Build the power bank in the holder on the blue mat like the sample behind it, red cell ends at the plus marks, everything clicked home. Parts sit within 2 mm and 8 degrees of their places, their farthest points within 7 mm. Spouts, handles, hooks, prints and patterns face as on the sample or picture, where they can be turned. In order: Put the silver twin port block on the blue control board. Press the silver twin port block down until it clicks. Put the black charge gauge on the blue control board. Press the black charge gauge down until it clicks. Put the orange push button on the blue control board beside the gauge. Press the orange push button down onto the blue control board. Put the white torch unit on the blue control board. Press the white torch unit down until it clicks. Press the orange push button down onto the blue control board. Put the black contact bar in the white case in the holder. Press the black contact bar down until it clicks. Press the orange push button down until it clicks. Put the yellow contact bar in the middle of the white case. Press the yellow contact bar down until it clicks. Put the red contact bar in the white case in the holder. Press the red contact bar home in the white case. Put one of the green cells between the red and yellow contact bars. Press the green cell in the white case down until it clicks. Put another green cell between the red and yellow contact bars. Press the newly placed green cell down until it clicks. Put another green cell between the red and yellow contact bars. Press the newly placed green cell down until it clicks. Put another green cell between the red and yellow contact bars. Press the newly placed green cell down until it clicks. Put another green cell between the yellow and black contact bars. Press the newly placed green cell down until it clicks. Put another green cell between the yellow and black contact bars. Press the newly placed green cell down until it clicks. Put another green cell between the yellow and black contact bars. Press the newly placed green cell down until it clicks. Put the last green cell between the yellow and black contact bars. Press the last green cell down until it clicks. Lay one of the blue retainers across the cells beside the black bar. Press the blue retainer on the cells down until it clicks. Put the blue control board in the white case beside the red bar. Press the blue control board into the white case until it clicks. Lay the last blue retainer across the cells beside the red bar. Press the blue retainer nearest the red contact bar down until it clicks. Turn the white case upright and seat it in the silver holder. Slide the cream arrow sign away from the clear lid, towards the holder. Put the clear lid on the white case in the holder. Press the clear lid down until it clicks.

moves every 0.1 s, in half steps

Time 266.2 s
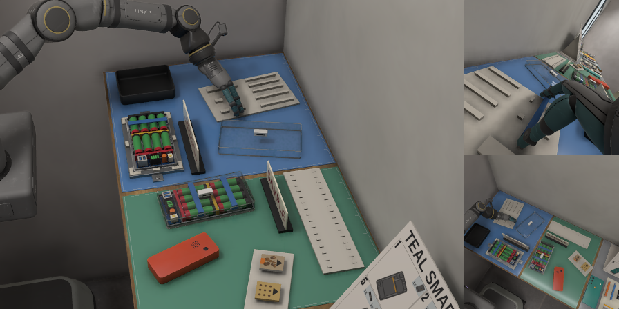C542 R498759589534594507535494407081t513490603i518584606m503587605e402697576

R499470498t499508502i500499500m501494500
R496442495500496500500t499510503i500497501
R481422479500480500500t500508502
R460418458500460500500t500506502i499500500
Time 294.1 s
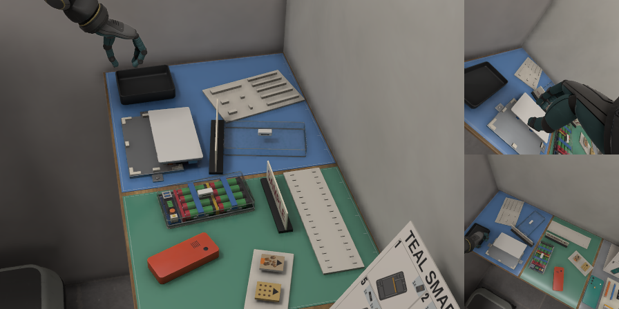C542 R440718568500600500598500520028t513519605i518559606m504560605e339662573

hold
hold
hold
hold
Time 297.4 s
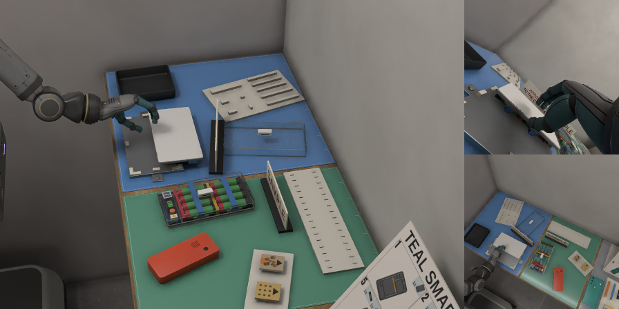C542 R450748554558581512579441516028t513519605i518559606m504560605e347671549

R513514496502500491500e535514554
R516528499e544528585
R522536504e552538589
R520534503
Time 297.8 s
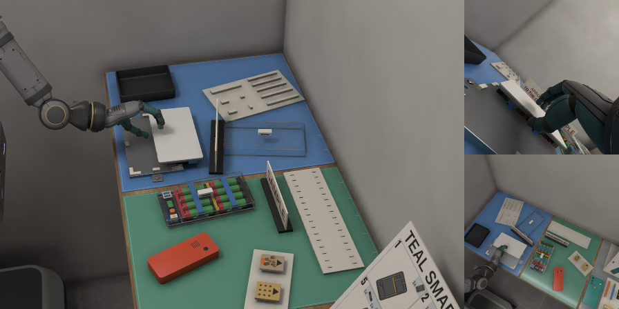C542 R453753554560579512577439516028t513519605i518559606m504560605e354675561

R511520501
R504508499
hold
hold
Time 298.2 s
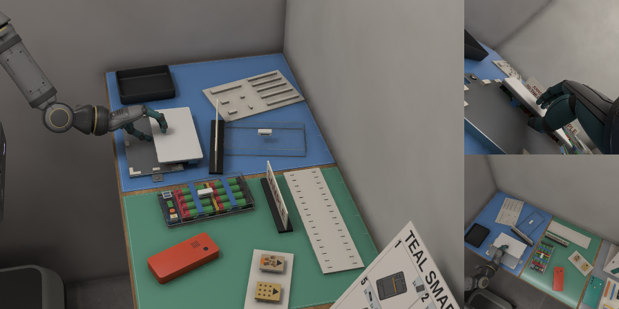C542 R454755554560579512577439516028t513519605i518559606m504560605e358678565

hold
R506498500
R511500503502500499500
R513500502
R513500502
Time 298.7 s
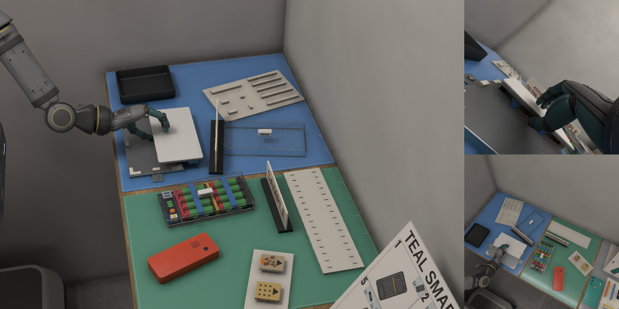C542 R456755555560579513577438516028t513519605i518559606m504560605e359679566

R510496499
hold
R504492499
R504492501
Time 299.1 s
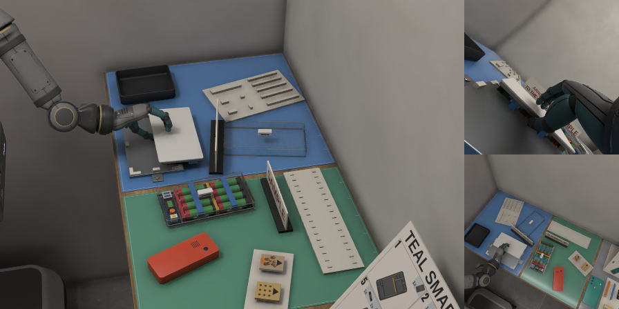C542 R457754555560579513577438516029t513518605i518559606m504560605e359679566

R504490501499500502500
R506490500499500504500
R508486500498500507500
R509484502498500509500
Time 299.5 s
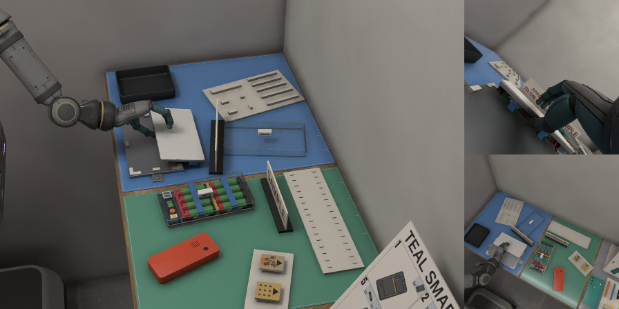C542 R458752555559580512579440516029t513518605i518559606m504560605e358677564

R511480501499500511500t500502499
R513476502499500511500
R515476502497500511500t500503499
R517476501497500509500t500503500
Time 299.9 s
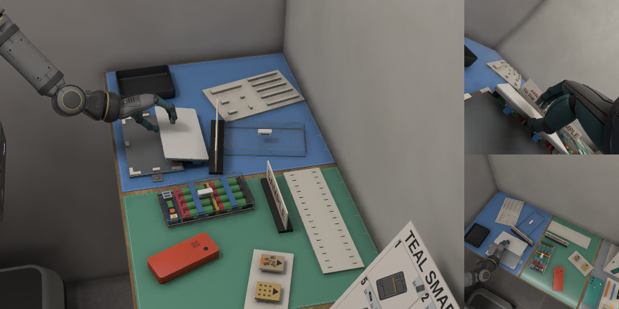C542 R459749555553584511582446517029t513518604i518559606m504560605e355675560

R513484500498500507500
hold
Rt500501500
Rt500499500
hold
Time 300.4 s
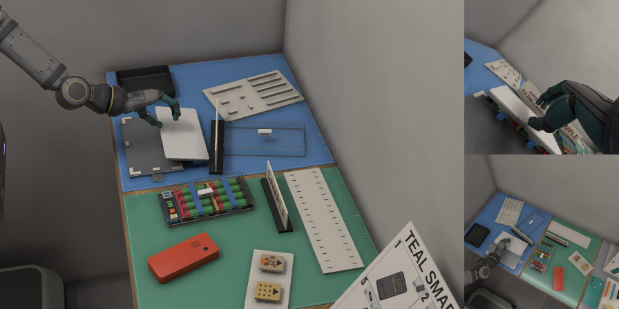C542 R461747555550586511584448517027t513520604i518559606m504560605e354674558

R498502499502500499500t500496500i500503499m500502500
R483508499503500491500t500496500m500503500
R468514499503502482500i500503500
R472512498502502485500
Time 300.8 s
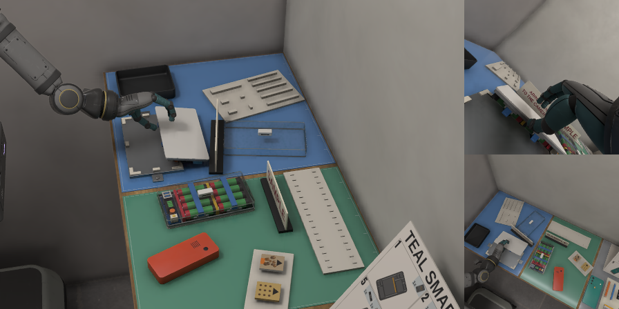C542 R457748555556582512580443516034t513516604i518563605m504563605e354675559

hold
hold
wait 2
R500498500
Re495502491
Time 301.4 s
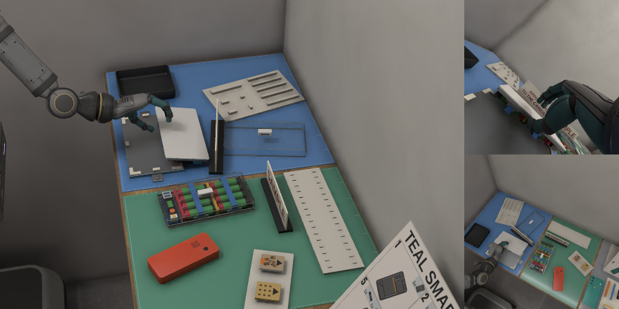C542 R457749555557581511580442516034t513516604i518563605m504563605e353675560

hold
Re491508484
Re488508481
Re484512474
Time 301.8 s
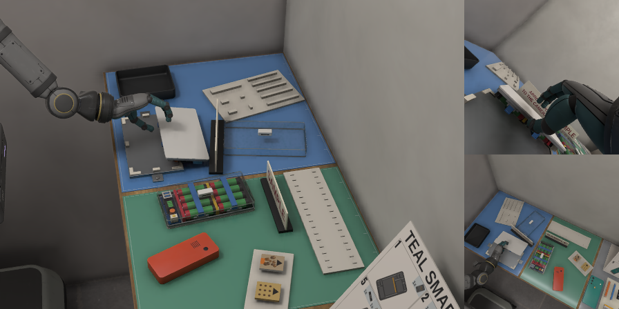C542 R456749555557581511580442516034t513516604i518563605m504563605e351675558

Re483512472
Re481514466
R502498499e481516458
R502496499499500498500e480518446
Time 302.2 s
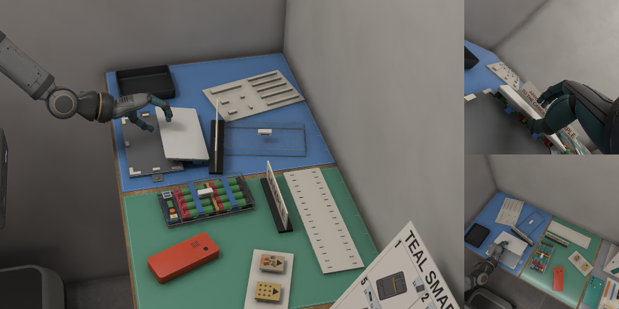C542 R456749555557581511580442516034t513516604i518563605m504563605e348678552

R501496498e480520425
R501500498e481526410
Re482532424
R500502500e480534454
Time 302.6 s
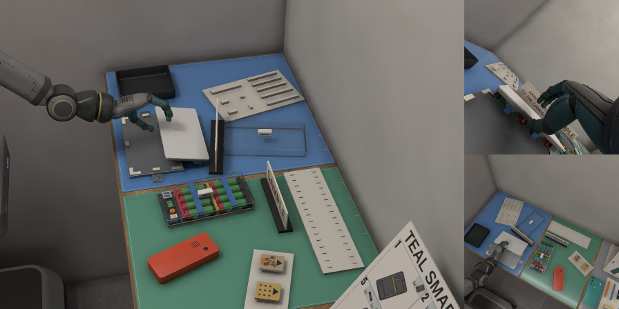C542 R457749555558581511579441516034t513516604i518563605m504563605e345682538

Re480534475
Re480534483
Re482534489
Re483534491
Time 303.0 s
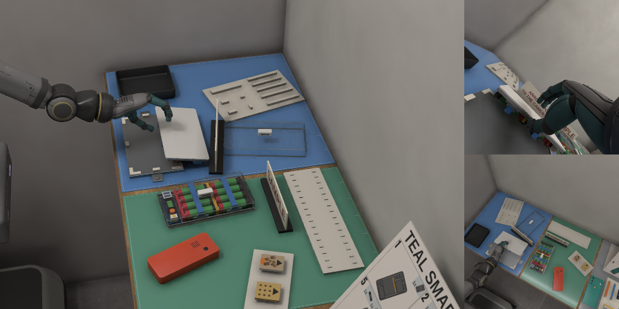C542 R456748555558581511579441516034t513516604i518563605m504563605e341689534

Re483534493
Re485534492
Re488532493
Re489530493
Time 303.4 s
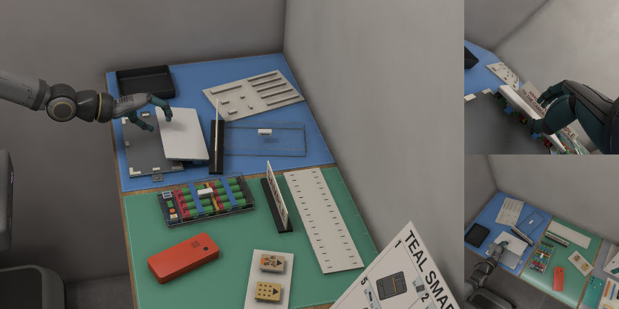C542 R456748555558581511579441516034t513516604i518563605m504563605e338695532

Re489528493
Re492526494
Re493524496
Re494522495
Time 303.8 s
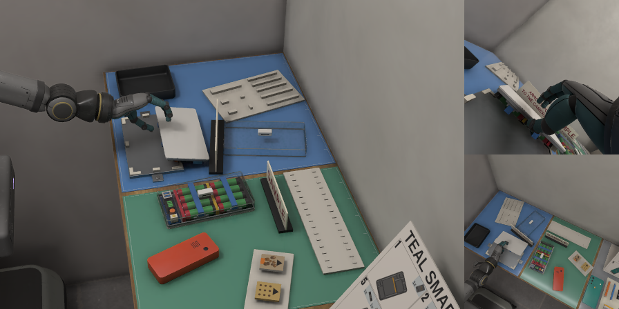C542 R456748555558581511579441516034t513516604i518563605m504563605e336700531

R502500499
Re497514497
hold
hold
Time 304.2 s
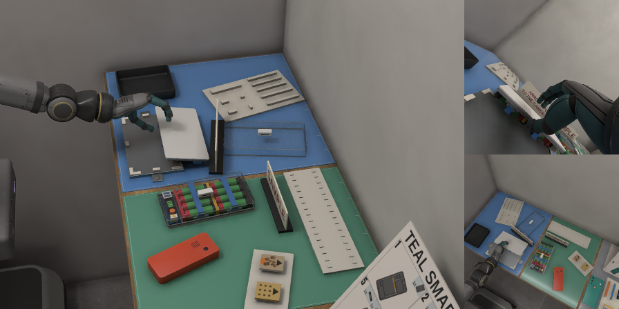C542 R456748555558581511579441516034t513516604i518563605m504563605e336703531

Re499506498
hold
hold
hold
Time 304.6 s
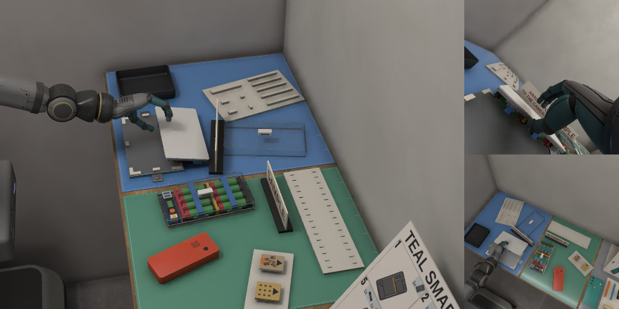C542 R456748555558581511579441516034t513516604i518563605m504563605e335703531

hold
R498510499503496489500
R494516500507492475500e502500501
R492522500509490466500e508498514
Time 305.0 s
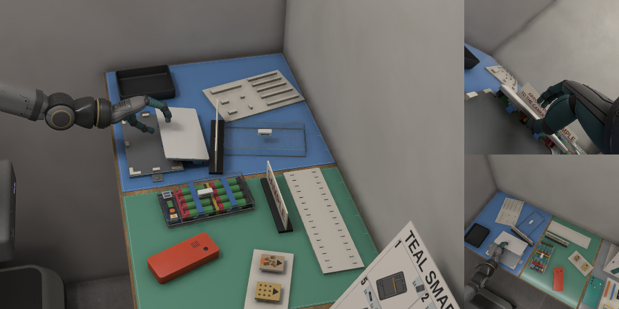C542 R456750555565574515573433516034t513516604i518563605m504563605e335703530

R492522502510492464500e517496530
R497522503511494466500
R501520502509496468500
R507516502506496479500
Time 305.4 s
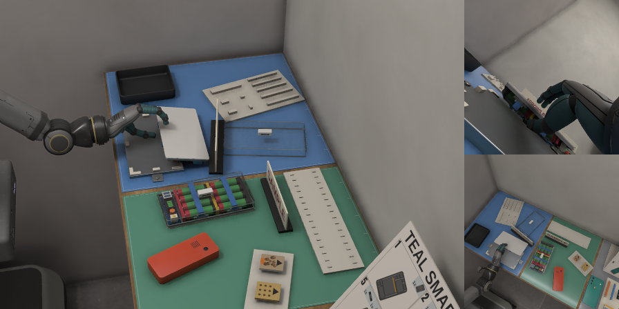C542 R456753556579558521556419515034t513516604i518563605m504563605e340703536

R511510503
R516506504
R518504503
hold
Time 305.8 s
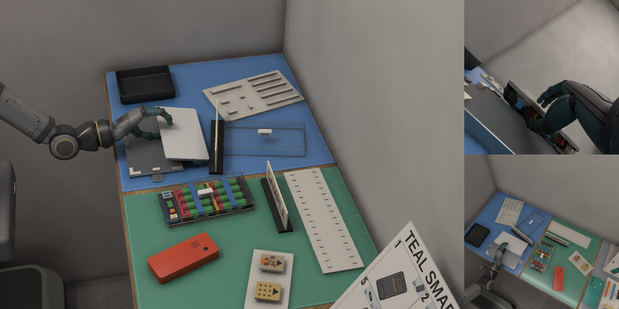C542 R458754557580556523554417514034t513516604i518563605m504563605e345703541

hold
hold
R506500500
R513500500
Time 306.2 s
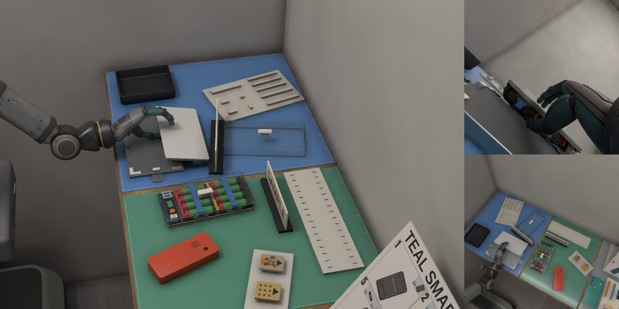C542 R459754557579556523554417514034t513516604i518563605m504563605e346703542

R517500501
R515500502
hold
hold
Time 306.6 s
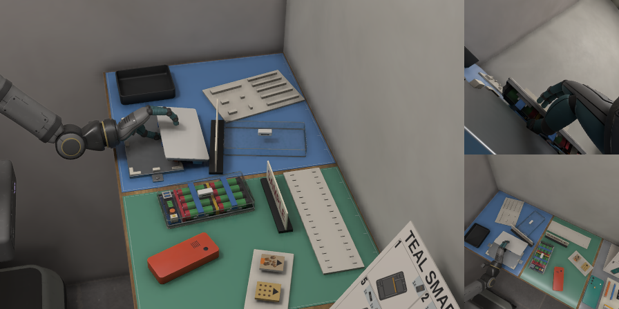C542 R461754557579556523554417514035t513515604i518563605m504563605e348703544

hold
R506500500
R510500499
R513500500
R510498499
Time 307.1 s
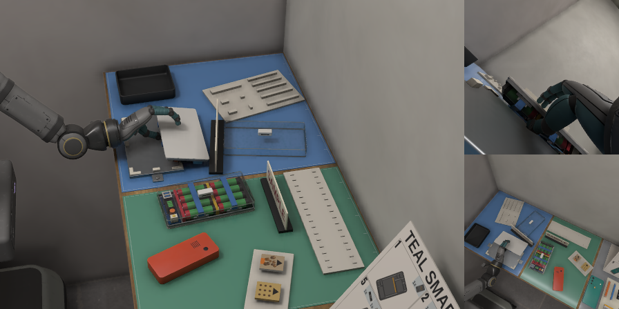C542 R463754557580556523554417514036t513515604i518563605m504563605e349704545

R506500500
hold
hold
R500498500i500497500m500498500
Rt500501500i500495500m500495500
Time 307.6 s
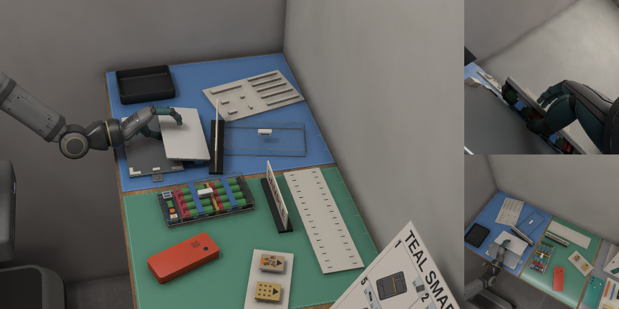C542 R463754557580556523554417514035t513514604i518561605m504562605e350704546

R499498498i500495500
R498498499t500501500i500495500m500495500
Ri500495500m500495500
R498496499i500494500m500495500
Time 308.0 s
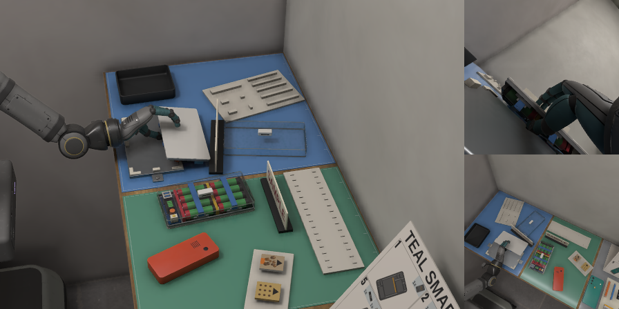C542 R463754557580556523554417514029t513514604i518555606m504555605e349704545

R499496498i500494500m500495500
R499494498i500494500m500495500
R502490499i500494500m500495500
R502488499i500494500m500495500
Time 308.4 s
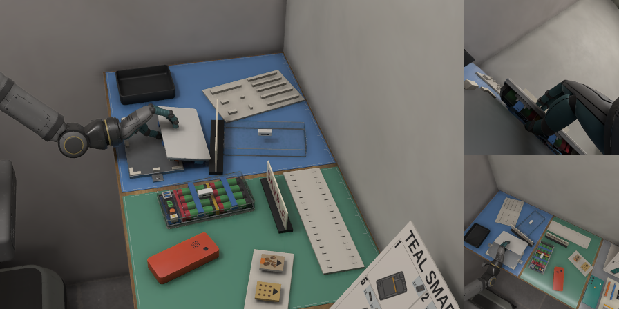C542 R463753557580556523554417514023t512512605i518548606m504549605e349703545

Ri500494500m500495500
Ri500495500m500495500
Ri500496499m500495500
Rt501508499i500496498m500500499
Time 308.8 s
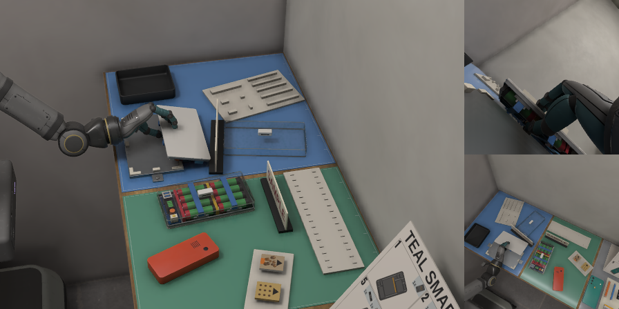C542 R463752557580556523554417514020t512511605i518543606m504544606e348703544

Rt501514499i500495498m500500499
Rt501514498
Ri499494498m500499499
Rt500511498
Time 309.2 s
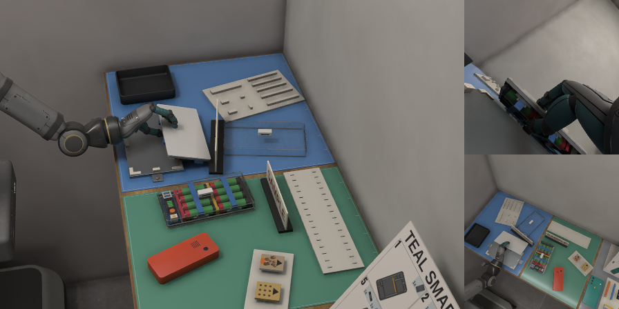C542 R463752557580556523554417514018t513515605i518545606m504545605e348703544

Rt500509499m500498499
Rt500504500i500496499m500499500
R498500501t501500500i501500500m500500501
R498498499i500501500m500501500
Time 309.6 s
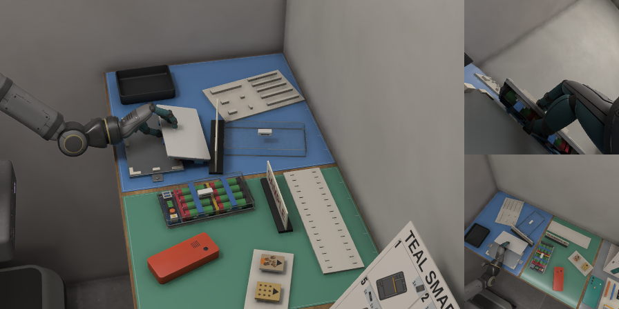C542 R463752557580556523554417514020t513512605i518544606m504545605e348703544

R498498499t500501500i500501500
R498498499i500503501
R498500499
R498500499t500504499
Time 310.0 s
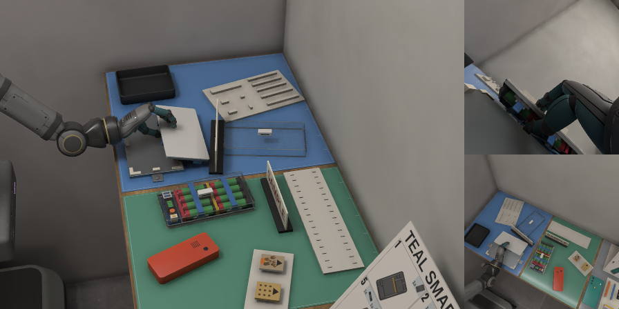C542 R462752557580556523554417514022t513511605i518546607m504546605e348703544

Rt500505499i500501499
Ri500500499
Rt500505500
hold
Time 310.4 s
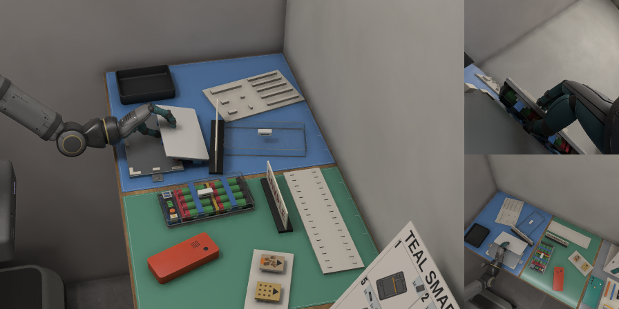C542 R462752557580556523554417514021t513513604i518546606m504546605e347703543

hold
hold
Rt500506500i499496500m500498501
Rt500508499i499497499m499500500
Rt500513498i499494497m500499499
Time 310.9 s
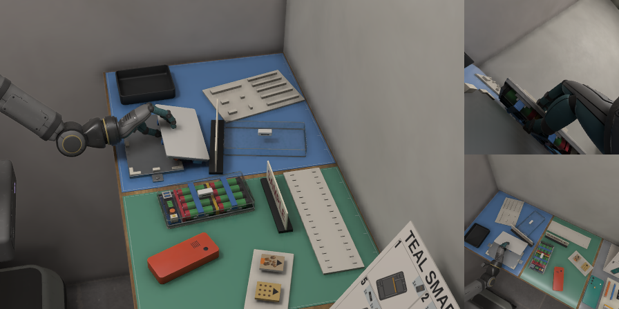C542 R462752557580556523554417514019t513514605i518545606m503546606e347703543

Rt501518496i499491495m500497497
Rt502521495i499489494m501495497
Rt502520496
hold
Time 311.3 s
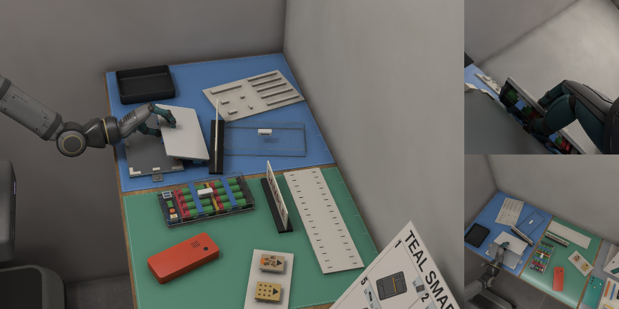C542 R462752557580556523554417514016t512517604i517545605m504545604e347703543

hold
Rt501518496
hold
hold
hold
Rm500496498
hold
hold
hold
hold
hold
hold
hold
hold
hold
hold
hold
hold
Rm500496499
hold
hold
Rm500496498
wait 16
Ri500489496
hold
hold
hold
Ri499490495
hold
R500498500
R500494500
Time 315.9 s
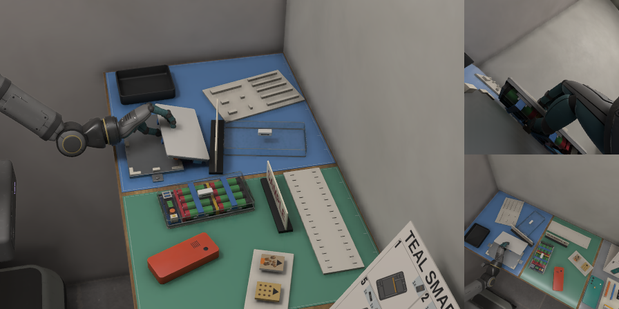C542 R462752557580556523554417514015t512517605i517545605m504545605e347703543

R502492499
R502490499
R504488501
R502488501i500490496
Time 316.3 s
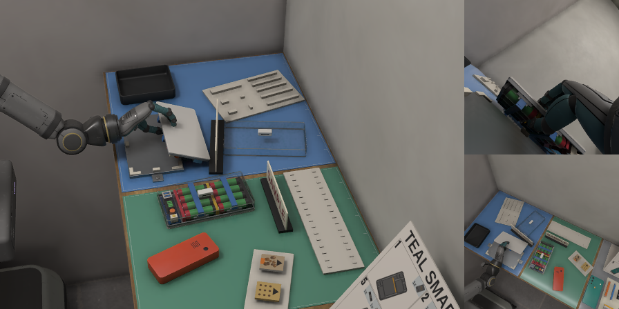C542 R463751557579556523554417514015t512517604i517545605m504545605e347703543

R502488501
R502490499
R502492499i499491496
hold
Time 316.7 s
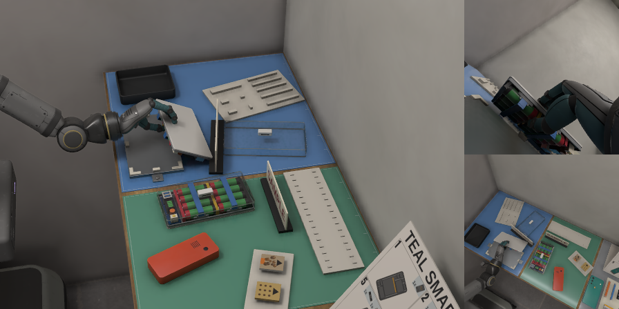C542 R463749557579556523555417514015t512518604i518545605m504545605e346703542

hold
Rt502517496
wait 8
Rt503517496
Ri499491497
hold
Rm500495498
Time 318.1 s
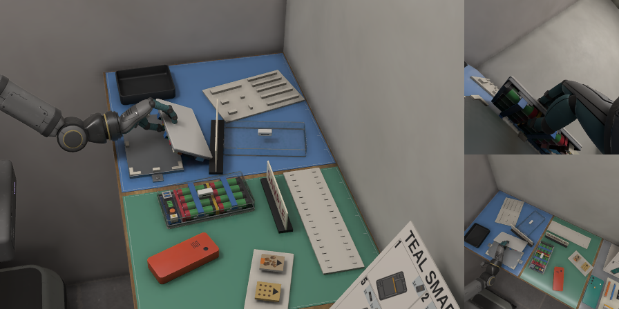C542 R463749557580556523554417514014t513518604i519545605m504545605e346703542

Ri499491496
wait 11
Rt503517496
Rm500495497
hold
hold
Rm500496498
hold
hold
hold
hold
hold
hold
hold
hold
R504494501498502507500
R509490502495502518500t503523493i498488494m501494497
